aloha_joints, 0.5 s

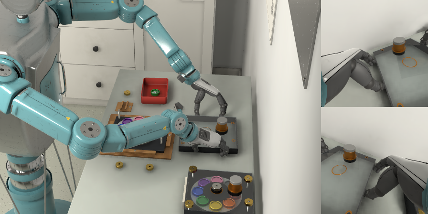R joints 75 21 -77 64 51 -43 62, 682 -75 23, 3 42 -91, 100 -8 0, 70, tips 11 5 124, 22 89 125, 6 89 125. L joints 99 25 -123 71 61 -23 92, 674 125 22, 6 -41 -91, -99 -14 0, 70, tips 11 -5 124, 22 -90 125, 6 -89 125. Torso joints 269. Base. Camera 690 -1465 1150, -10 82 -57, 99 12 -1
[1.734, 0.433, -2.154, 1.234, 1.073, -0.400, 1.599, 0.72, 0.011, -0.005, 0.124, 0.022, -0.090, 0.125, 0.006, -0.089, 0.125, 1.312, 0.369, -1.343, 1.111, 0.899, -0.745, 1.084, 0.73, 0.011, 0.005, 0.124, 0.022, 0.089, 0.125, 0.006, 0.089, 0.125, 0.269, 0.000, 0.000, 0.000]

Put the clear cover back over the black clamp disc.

[1.778, 0.445, -2.144, 1.278, 1.115, -0.425, 1.573, 0.62, 0.015, -0.011, 0.124, 0.024, -0.086, 0.125, 0.006, -0.086, 0.125, 1.339, 0.378, -1.328, 1.157, 0.910, -0.791, 1.094, 0.74, 0.021, 0.004, 0.125, 0.025, 0.089, 0.125, 0.006, 0.090, 0.125, 0.269, 0.000, 0.000, 0.000]
